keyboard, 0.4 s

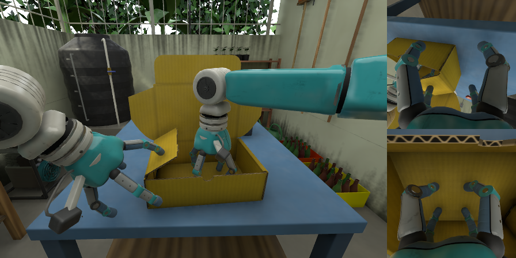R 42 262 352, -1 100 1, -77 -1 63, 64, tips 0 -39 123, 38 0 123, 0 39 123, -38 0 123. L -108 213 267, 41 80 44, -58 61 -54, 121, tips 0 66 123, 66 0 124, 0 -69 123, -66 0 123. Base. Head 0 22. Camera 277, 0 37 93, 100 0 0

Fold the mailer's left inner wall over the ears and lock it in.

R> x2 ring -1 0 0 L> d7 f3 w10 i3 e2 l4 x26 thumb 0 -6 0 index -6 0 1 middle 0 2 0 ring 5 0 0
